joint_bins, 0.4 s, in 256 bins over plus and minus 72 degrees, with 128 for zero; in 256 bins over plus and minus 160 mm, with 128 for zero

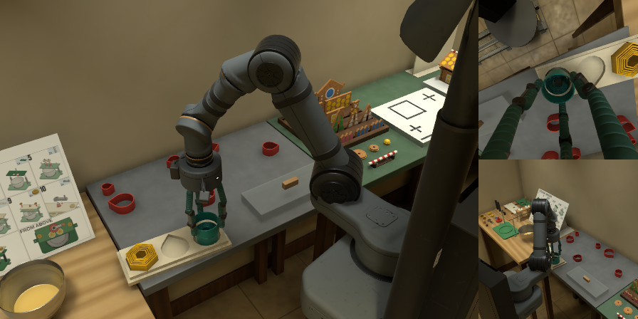R joints 5 -37 23 120 -11 44 12, 482 150 74, 0 0 -100, -14 99 0, 68. Torso joints 723. Base. Camera -233 677 944, 59 -53 -61, -68 -73 -2

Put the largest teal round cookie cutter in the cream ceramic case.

128 128 130 129 129 125 129 132 128 128 128 128
